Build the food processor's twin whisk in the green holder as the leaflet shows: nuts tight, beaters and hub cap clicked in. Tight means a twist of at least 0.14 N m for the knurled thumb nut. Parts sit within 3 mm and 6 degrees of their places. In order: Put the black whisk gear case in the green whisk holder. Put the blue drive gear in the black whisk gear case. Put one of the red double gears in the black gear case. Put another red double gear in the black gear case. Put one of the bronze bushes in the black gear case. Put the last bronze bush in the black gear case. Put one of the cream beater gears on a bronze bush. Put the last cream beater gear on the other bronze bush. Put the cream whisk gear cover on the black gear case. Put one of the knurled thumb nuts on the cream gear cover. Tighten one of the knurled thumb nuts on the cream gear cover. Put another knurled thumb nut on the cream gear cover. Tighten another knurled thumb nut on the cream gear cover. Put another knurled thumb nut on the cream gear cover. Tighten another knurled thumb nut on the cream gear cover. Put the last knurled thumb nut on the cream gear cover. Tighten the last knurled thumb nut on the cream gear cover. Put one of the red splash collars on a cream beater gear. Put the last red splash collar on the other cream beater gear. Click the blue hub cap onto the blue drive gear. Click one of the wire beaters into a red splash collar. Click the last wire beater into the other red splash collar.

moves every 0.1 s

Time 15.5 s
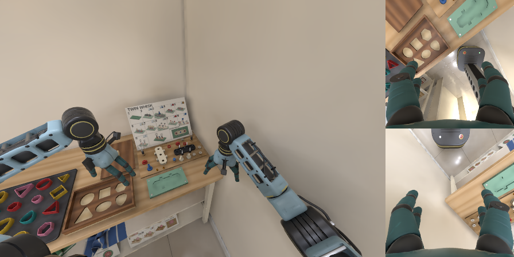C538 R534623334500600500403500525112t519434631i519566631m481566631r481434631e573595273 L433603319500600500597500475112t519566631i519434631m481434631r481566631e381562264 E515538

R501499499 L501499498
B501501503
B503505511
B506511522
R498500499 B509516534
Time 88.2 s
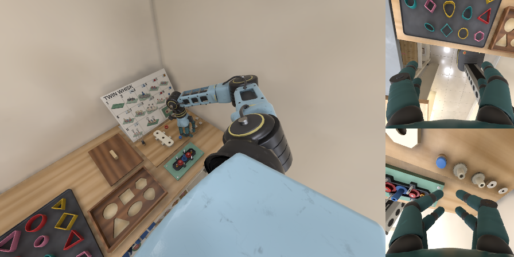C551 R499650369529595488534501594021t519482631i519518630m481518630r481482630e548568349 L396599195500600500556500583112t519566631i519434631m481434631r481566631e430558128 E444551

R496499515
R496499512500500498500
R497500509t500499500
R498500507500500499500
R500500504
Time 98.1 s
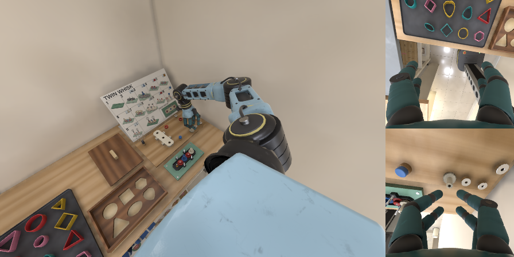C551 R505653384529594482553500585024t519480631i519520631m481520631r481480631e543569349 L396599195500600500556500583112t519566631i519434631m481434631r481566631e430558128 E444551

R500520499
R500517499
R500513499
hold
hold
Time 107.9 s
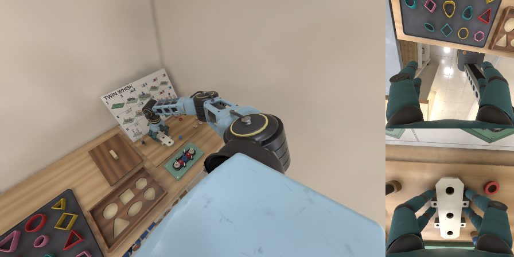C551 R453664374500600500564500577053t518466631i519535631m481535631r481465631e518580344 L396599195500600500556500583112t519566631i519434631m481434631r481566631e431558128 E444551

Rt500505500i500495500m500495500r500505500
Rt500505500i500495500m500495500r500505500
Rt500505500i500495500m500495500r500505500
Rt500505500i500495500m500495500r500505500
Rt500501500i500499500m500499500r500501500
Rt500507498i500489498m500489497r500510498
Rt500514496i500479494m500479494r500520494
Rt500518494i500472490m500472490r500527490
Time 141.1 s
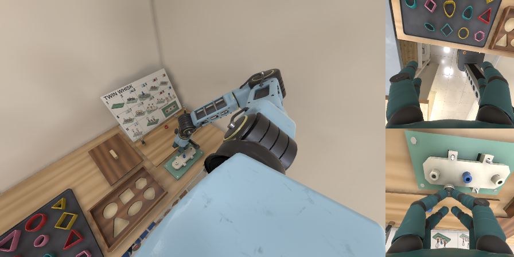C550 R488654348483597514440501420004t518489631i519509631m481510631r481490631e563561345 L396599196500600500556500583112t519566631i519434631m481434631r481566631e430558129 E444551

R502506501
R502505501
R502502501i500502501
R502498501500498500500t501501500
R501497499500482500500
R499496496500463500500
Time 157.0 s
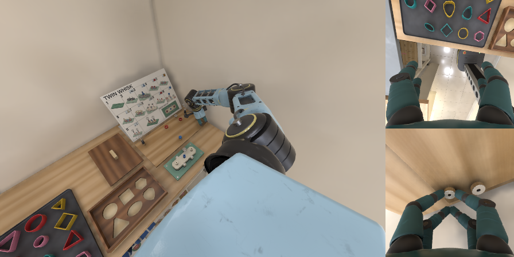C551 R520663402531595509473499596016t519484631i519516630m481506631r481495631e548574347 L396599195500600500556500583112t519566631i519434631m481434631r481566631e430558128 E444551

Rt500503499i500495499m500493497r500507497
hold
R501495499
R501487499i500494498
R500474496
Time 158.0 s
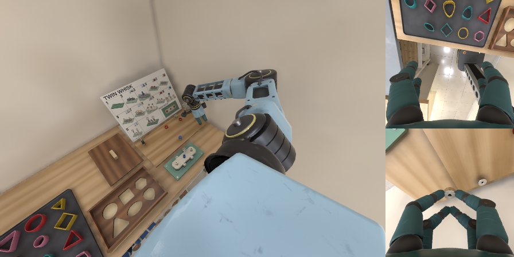C551 R516646387530595513465498594016t519484630i519517631m481506631r481494631e559561346 L396599195500600500556500583112t519566631i519434631m481434631r481566631e430558128 E444551

R484496427499491500500t500508497i500487495m500486493r500514493
R484499426499492500500i500486495m500485492r500515492
R484501426498492500500
R484500426498492500500
R484502428499492500500
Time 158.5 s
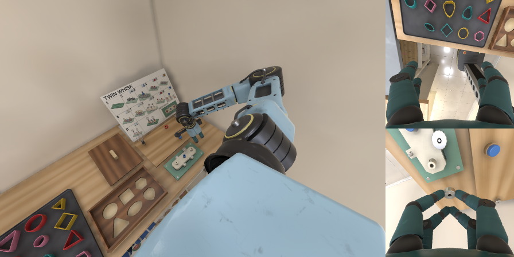C551 R509646356528595517453498588016t519484630i519516631m481506631r481495631e563559345 L396599195500600500556500583112t519566631i519434631m481434631r481566631e430558128 E444551

R485503433499492500500
R488508446499493500500
R493515466
R497516483499498500500t500507498i500489496m500487494r500513494
R500511494t500504499i500494498m500491496r500509496
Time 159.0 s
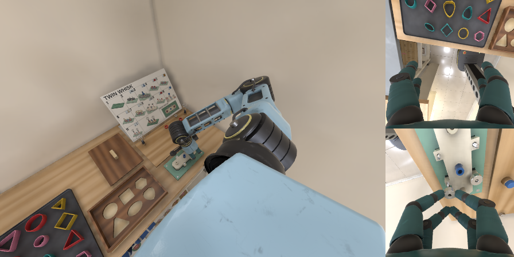C551 R505651338527595518447499584016t519484630i519516631m481506631r481495631e558567346 L396599195500600500556500583112t519566631i519434631m481434631r481566631e430558129 E444551

R501504498t500503499i500495498m500493497r500507497
hold
hold
hold
R501501500
R502502500500499500500
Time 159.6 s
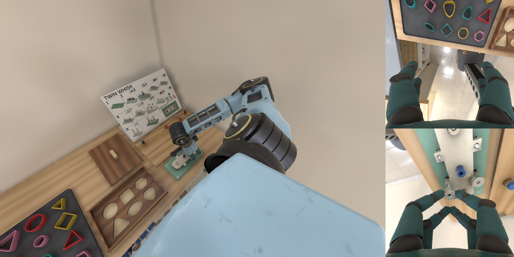C551 R505651338527595518447499584017t519484631i519517631m481506631r481494631e558568346 L396599195500600500556500583112t519566631i519434631m481434631r481566631e430558129 E444551

R502503500
R501504499
R501504499
R501505499
R501505500
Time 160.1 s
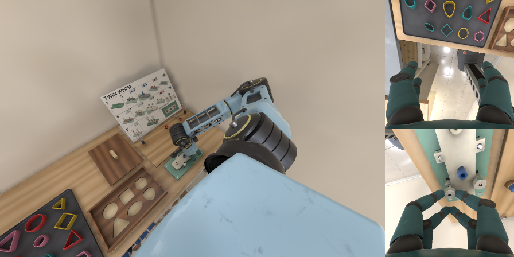C551 R505653338527595518446499584017t519484631i519517631m481506631r481494631e558569346 L396599195500600500556500583112t519566631i519434631m481434631r481566631e430558128 E444551

R501506500
R501505500
R501505499
hold
hold
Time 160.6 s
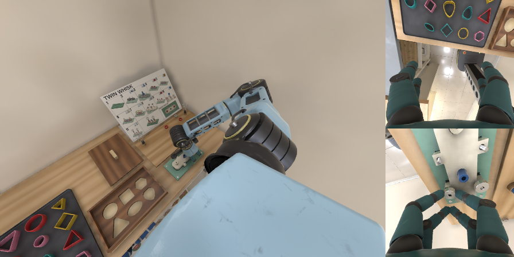C551 R505655338527595518446499584017t519484630i519517631m481506631r481494631e557570345 L396599195500600500556500583112t519566631i519434631m481434631r481566631e430558128 E444551

hold
Rt500502500i500495499m500494498r500506498
Rt500501500i500498500m500498499r500502499
Rt500499500i500501500m500501500r500499500
R501499500t500497500i500503500m500503500r500497500
R501497500t500495500i500505500m500505500r500495500
R501493500t500492500i500508500m500514499r500485499
R501490500t500497500i500504500
R501488500i500499500
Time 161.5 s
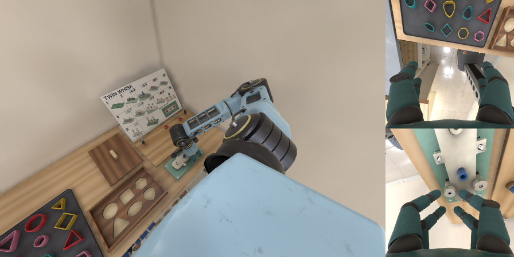C551 R505654338527595518446499584032t519476631i519524631m481518631r481482631e558569345 L396599195500600500556500583112t519566631i519434631m481434631r481566631e430558128 E444551

R501491500r500496500
Ri500498500m500502500
hold
hold
R500500500499495500500t500504500i500495500m500496500r500505500
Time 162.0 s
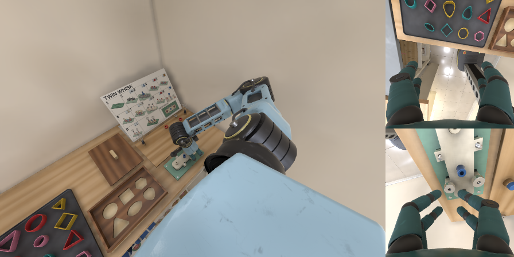C551 R505651338527595518446499584028t519478631i519522631m481522631r481478631e558568346 L396599195500600500556500583112t519566631i519434631m481434631r481566631e430558128 E444551

R500500501499490501500
R501500501498487501500t500504500i500495500m500496500r500505500
R501500501499486501500t500504500i500495500m500496500r500505500
R501500501499486501500t500504500i500495500m500496500r500505500
R500500501499485501500t500504500i500495500m500496500r500505500
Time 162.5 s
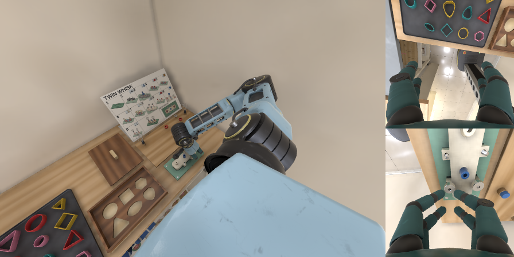C551 R505652339522595521430500572013t519485631i519514631m481516631r481486631e559566346 L396599195500600500556500583112t519566631i519434631m481434631r481566631e430558128 E444551

R500500501499485501500t500504500i500495500m500496500r500505500
R499500501498485501500t500504500m500496500
R500500501499486501500t499500500i500499500m500499500
R499500500498486502500t500503499i500494498m500494498r500507498
R500500500499486501500t500502500i500499500m500498500r500501500
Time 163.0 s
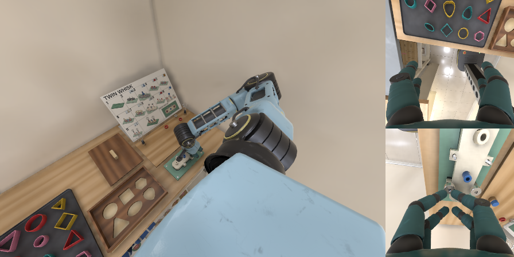C551 R504652339515596523416500554003t519489630i519508630m481510630r481492630e561564345 L396599195500600500556500583112t519566631i519434631m481434631r481566631e430558128 E444551

R500499501499486501500t500502500i500496499m500497499r500504499
R500500501499485501500t500505498i500492497m500493497r500507497
R499500501498485501500t500500501i500502501m500500501r500497501
R499500500498485501500t500499501
R499500501498486501500r500496501
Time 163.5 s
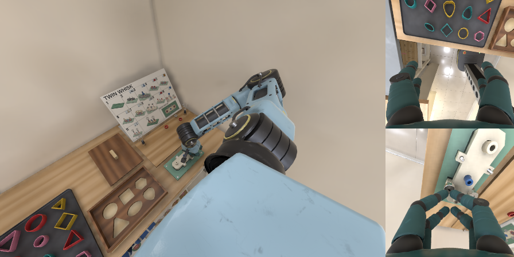C551 R504652340509597524406500535002t519490631i519508631m481509631r481491631e563561345 L396599195500600500556500583112t519566631i519434631m481434631r481566631e430558128 E444551

R499500500498486501500
R499500500498486500500
R500501500499486500500
R500503500499486500500
R500506500499490501500
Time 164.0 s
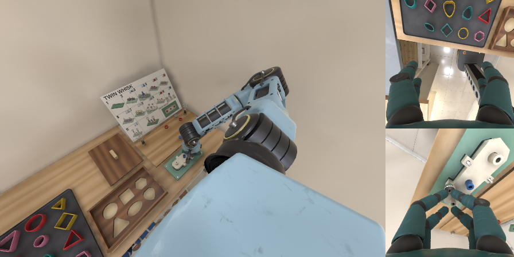C551 R503652340504597523401500516003t519490631i519510631m481510631r481490631e564559345 L396599195500600500556500583112t519566631i519434631m481434631r481566631e430558129 E444551

R500508500499498501500
R503507500500516500500
R505506499500535500500
R507505497500553500500
R508505496500565500500
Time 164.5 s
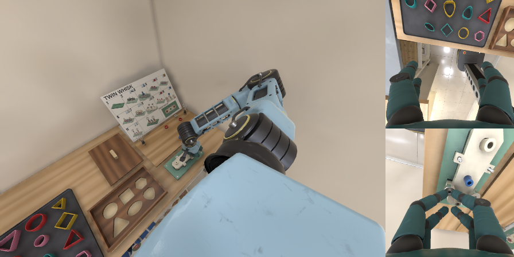C550 R504653340511598519415500552004t518489631i519510631m481510631r481490631e563561345 L396599196500600500556500583112t519566631i519434631m481434631r481566631e430558129 E444551

R507505494500571500500t501501500
R506505492500574499500
R504505491500574499500
R503505491500574499500
R501505491500574499500
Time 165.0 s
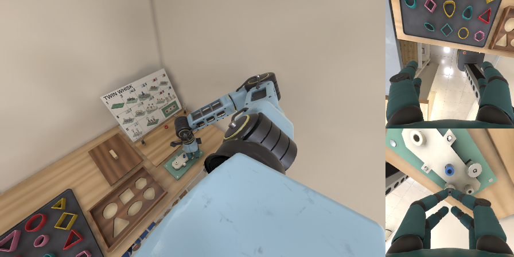C550 R506653336521598498507500600004t518490631i519511631m481510631r481490631e561564346 L396599196500600500556500583112t519566631i519434631m481434631r481566631e430558129 E444551

R499505491500574499500
R497505492500574499500
R495505493499575499500
R494505494499575500500i500499501
R493505496499574500500
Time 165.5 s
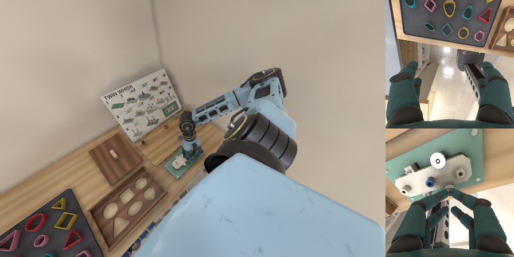C550 R503653333508598480592500538004t519490631i519511631m481510631r481490631e563560345 L396599196500600500556500583112t519566631i519434631m481434631r481566631e430558129 E444551

R492505498499574500500t501500501
R492505499498574500500
R492505502498574500500
R493506503498574500500i500498501
R494506505499574501500
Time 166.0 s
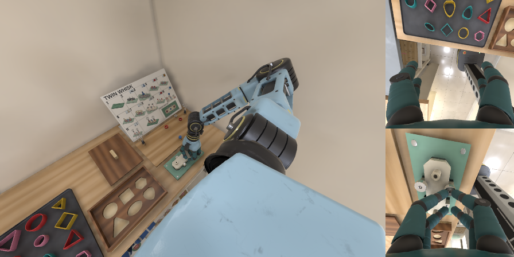C550 R499653334486598484576501435004t519490631i519511631m481510631r481490631e567553344 L396599196500600500556500583112t519566631i519434631m481434631r481566631e430558129 E444551

R495506506499575501500
R497506508499574501500
R498506509498573501500
R500506509499569502500i500499500
R501506508499562502500t500501499
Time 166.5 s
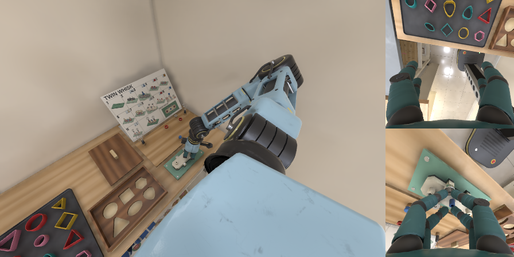C550 R498653338479598505480501402004t519489632i519510631m481510631r481490631e568551344 L396599196500600500556500583112t519566631i519434631m481434631r481566631e430558129 E444551

R501506505500542502500
R501506503500522501500
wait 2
Rt500503500i500500501
R500505501i500501501
R500501501
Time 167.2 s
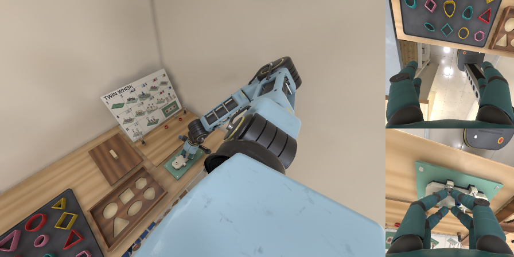C550 R498653338481598511454501411004t519489631i519509631m481510631r481490631e568552344 L396599196500600500556500583112t519566631i519434631m481434631r481566631e430558129 E444551

R500498501500498501500
R500496498499481501500t500503499
R499496495499462501500
R500497492500444500500i500500499
R501498491500434501500t500499500
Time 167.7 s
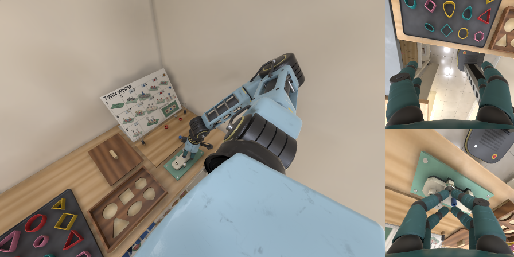C551 R498652336478598502489500401002t519492631i519510632m481510631r481490631e568549343 L396599195500600500556500583112t519566631i519434631m481434631r481566631e430558128 E444551

R503499491500429501500
R504499492500428501500t500498500
R506500493500427500500
R507500494500427500500
R508500495500427500500
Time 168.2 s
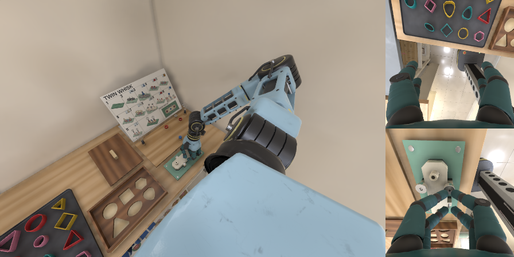C551 R500652333488598482582500443004t519490631i519510631m481510631r481490631e567551343 L396599195500600500556500583112t519566631i519434631m481434631r481566631e430558128 E444551

R509500496500427500500
R510499498500427500500
R510499501500427500500
R509500503500427500500
R508500505500428500500
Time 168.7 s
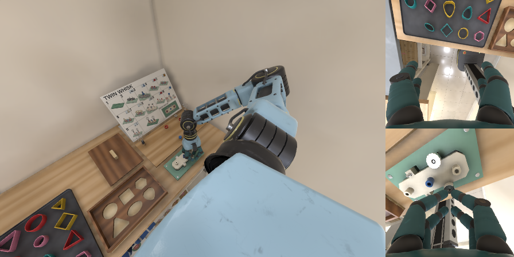C551 R504652332508598479593500537004t519490631i519510631m481510631r481490631e564559344 L396599195500600500556500583112t519566631i519434631m481434631r481566631e430558128 E444551

R506500506500428500500
R505499507500428500500
R503500508500427499500
R502500508500427499500
R500500508501428500500
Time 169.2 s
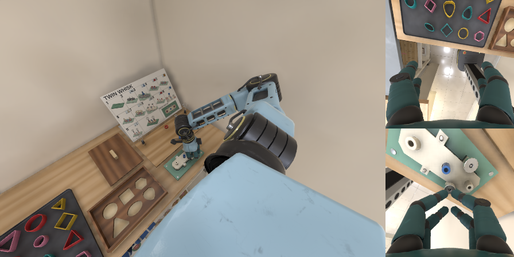C551 R506652336522597500498500600004t519490631i519510631m481510631r481490631e562564345 L396599195500600500556500583112t519566631i519434631m481434631r481566631e430558128 E444551

R498499508500428500500
R496500507500428500500
R495500506500428500500
R494502504500432500500
R494503503500440500500
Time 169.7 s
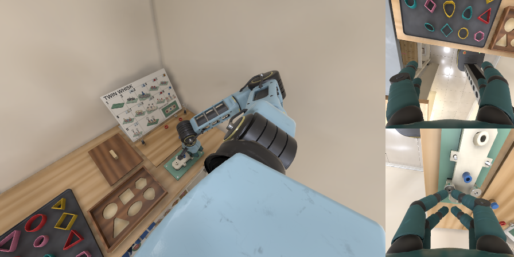C551 R504652340510598520411500546004t519490631i519510631m481510631r481490631e564562344 L396599195500600500556500583112t519566631i519434631m481434631r481566631e430558129 E444551

R496506501501460500500
R499507500500483500500
R502506499500511500500
R505505498500534500500
R507505497500554500500m500499499r500501499
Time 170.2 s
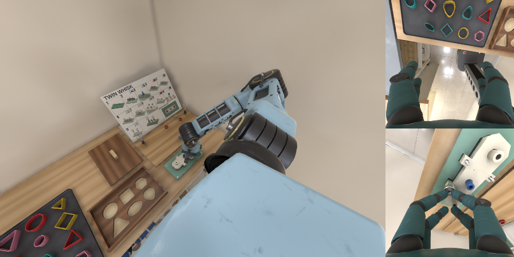C550 R503654341506597521404500528005t518490631i519510630m481510631r481490631e564562345 L396599196500600500556500583112t519566631i519434631m481434631r481566631e430558129 E444551

R508505495500566500500t500502499i500496499m500495498r500505498
R507505493500572500500
R506505492500574500500
R505504491500574500500
R503504490500574499500
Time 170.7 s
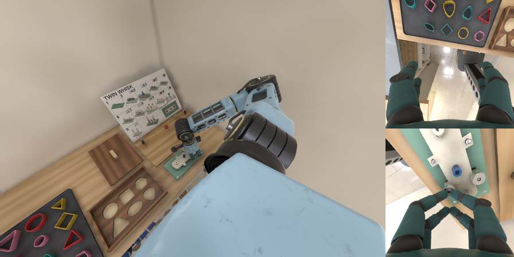C551 R506654338521598506474500597005t518489630i519510630m481507630r481493630e562565345 L396599196500600500556500583112t519566631i519434631m481434631r481566631e430558129 E444551

R500504490500575499500
R498504490499575499500
R497504491499575499500
R495504492499574499500
R493504494499574499500
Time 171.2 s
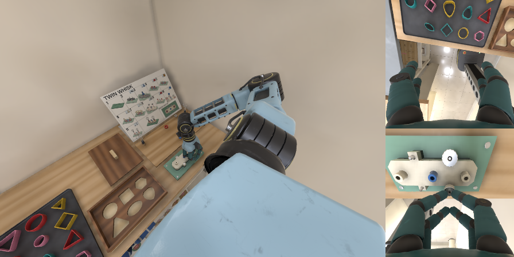C551 R505654334514598484574500567005t518489630i519510630m481507630r481493630e563563345 L396599196500600500556500583112t519566631i519434631m481434631r481566631e430558129 E444551

R492504496499575500500
R492504498499575500500
R492504500499575500500
R492504502499574500500
R493504504499575500500
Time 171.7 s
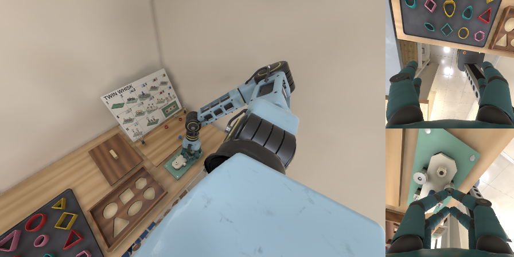C550 R500654333492598480593501464005t518489630i519510630m481507630r481493630e566554345 L396599196500600500556500583112t519566631i519434631m481434631r481566631e430558129 E444551

R494504506499575501500
R495504507498575501500
R497504509498574501500
R499504509499573501500
R501504509499570501500
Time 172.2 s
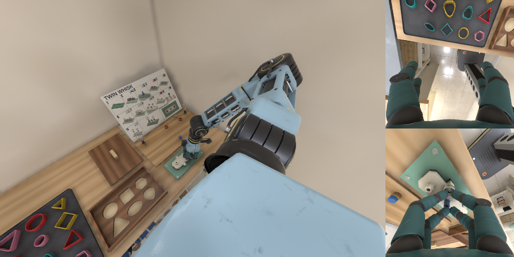C550 R498654336478598498510500401005t518489630i519510630m481507630r481493630e567550344 L396599196500600500556500583112t519566631i519434631m481434631r481566631e430558129 E444551

R502504508500562501500
R502504506500542501500
R502504503500522501500
hold
hold
